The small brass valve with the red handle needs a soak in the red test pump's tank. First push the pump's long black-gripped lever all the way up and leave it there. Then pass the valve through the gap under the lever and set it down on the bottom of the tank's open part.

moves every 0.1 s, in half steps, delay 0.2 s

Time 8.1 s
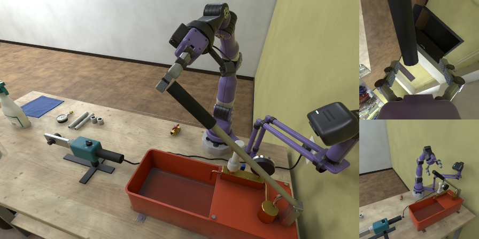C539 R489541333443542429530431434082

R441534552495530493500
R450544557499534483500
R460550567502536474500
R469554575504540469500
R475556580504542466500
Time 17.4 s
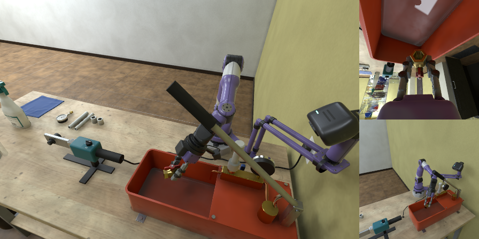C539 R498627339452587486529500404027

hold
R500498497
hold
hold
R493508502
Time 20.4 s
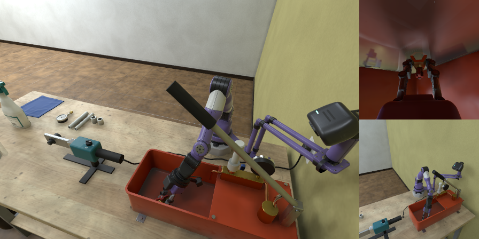C539 R489665337454587481537500407030

hold
hold
R500498500
R500492500
R500484500
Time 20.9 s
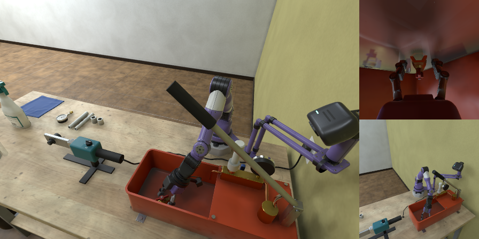C539 R489665337454587481537499407052

R500468500
R500452500
R500438500
R500426500500500500503
R499416501501500501503
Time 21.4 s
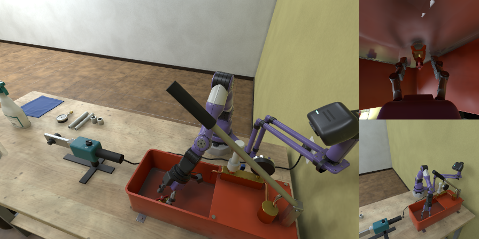C539 R489654337454587481537499407052

R499412504501500501512
R502414513
R504418522501500499522
R504428528
R505440530500500500516
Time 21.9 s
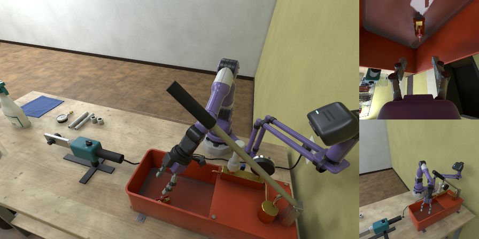C539 R489630340454587481537500407066

R505458524
R502476515
R500490508
R500496503
hold
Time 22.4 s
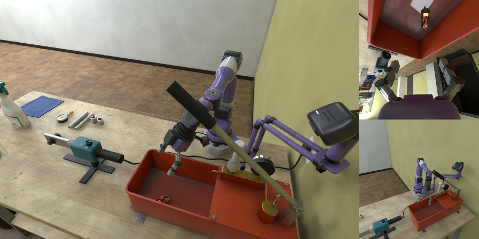C539 R491620346454587481537499407082

hold
hold
hold
hold
hold
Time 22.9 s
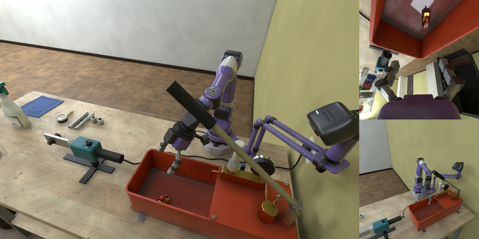C539 R491620346454587481537500407082

hold
hold
hold
hold
hold
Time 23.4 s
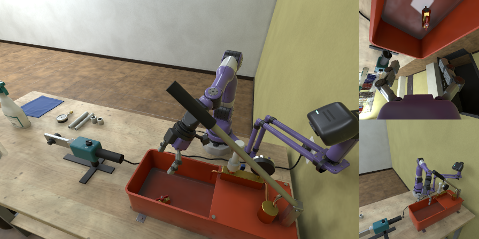C539 R491620346454587481537500407082

done
